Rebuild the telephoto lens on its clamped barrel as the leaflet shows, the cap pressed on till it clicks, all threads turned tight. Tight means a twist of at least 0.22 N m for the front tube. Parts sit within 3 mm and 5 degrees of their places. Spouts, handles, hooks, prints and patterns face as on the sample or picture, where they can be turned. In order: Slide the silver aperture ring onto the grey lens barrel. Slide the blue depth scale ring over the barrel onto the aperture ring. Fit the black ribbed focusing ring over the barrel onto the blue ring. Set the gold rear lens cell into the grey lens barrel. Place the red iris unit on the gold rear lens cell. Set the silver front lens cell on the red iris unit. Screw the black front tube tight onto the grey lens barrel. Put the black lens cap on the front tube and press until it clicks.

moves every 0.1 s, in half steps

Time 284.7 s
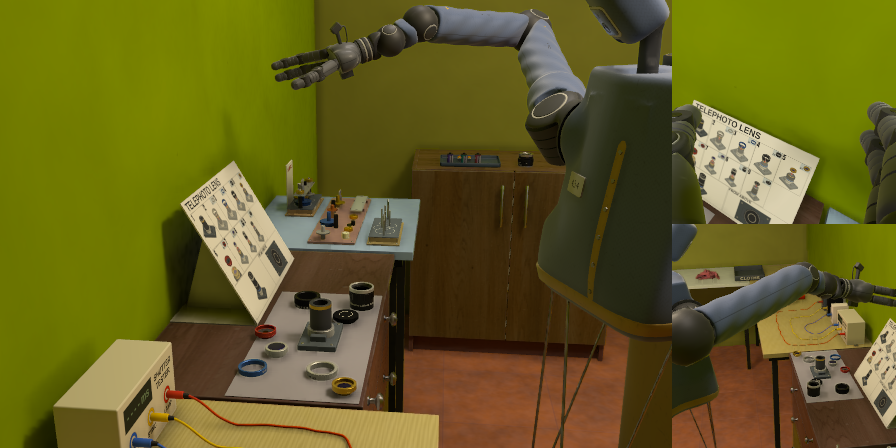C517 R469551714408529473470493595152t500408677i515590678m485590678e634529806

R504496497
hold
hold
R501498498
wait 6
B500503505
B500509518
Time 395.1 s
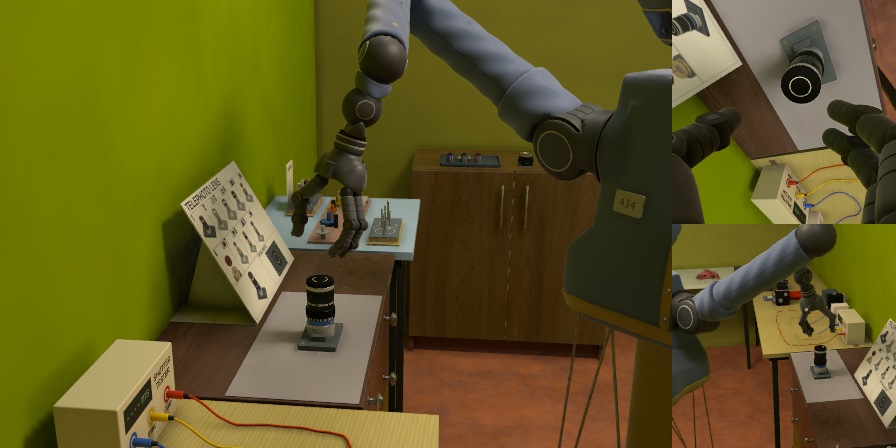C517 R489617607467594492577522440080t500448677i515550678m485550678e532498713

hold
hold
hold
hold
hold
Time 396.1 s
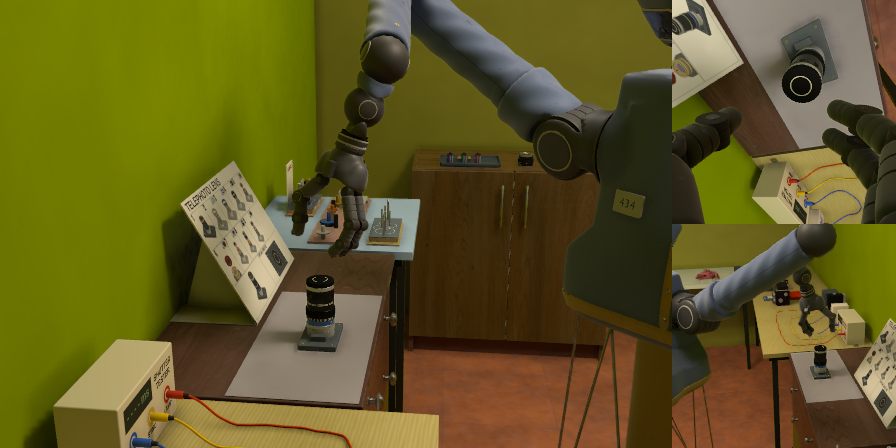C517 R489617607467594492576522439080t500448677i515550678m485550678e532498714

done
